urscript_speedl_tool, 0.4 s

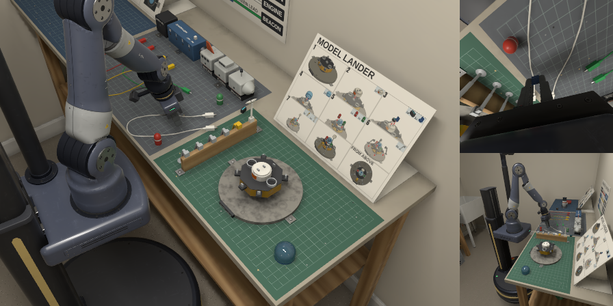R -168 1041 1095, 20 97 13, -41 -3 91, 15. Base. Camera 1096, 0 74 68, 100 1 0

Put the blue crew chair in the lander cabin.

speedl(in_tool([-0.078, -0.117, -0.067, 0.09, 0.18, 1.14]), a=5)
rq_move(255)
set_base([0.000, 0.000, 0.000])
